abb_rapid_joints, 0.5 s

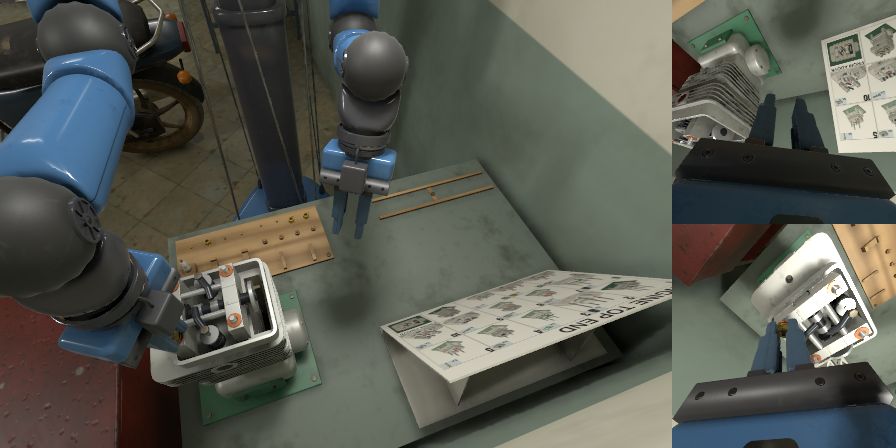R joints -11 44 62 0 -106 -59, 664 -104 306, 0 0 -100, -94 34 0, 12. L joints -7 5 115 7 -95 -14, 527 137 275, 39 -17 -91, 39 92 0, 23. Torso joints 817. Base. Camera 803 72 714, -54 9 -84, 15 99 1
T_ROB_R: MoveAbsJ [-10.9,44.2,61.7,-0.1,-105.9,-59.3], vmax, fine, tool0;
T_ROB_R: g_MoveTo 12.3;
T_ROB_L: MoveAbsJ [-6.6,4.8,114.5,7.0,-95.1,-14.2], vmax, fine, tool0;
T_ROB_L: g_MoveTo 23.2;
Set_torso [816.6];
Set_base [0.0,0.0,0.0];

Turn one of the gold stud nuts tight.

T_ROB_R: MoveAbsJ [-10.9,44.1,61.6,0.0,-105.7,1.5], vmax, fine, tool0;
T_ROB_R: g_MoveTo 7.4;
Set_base [-0.1,-0.1,0.0];
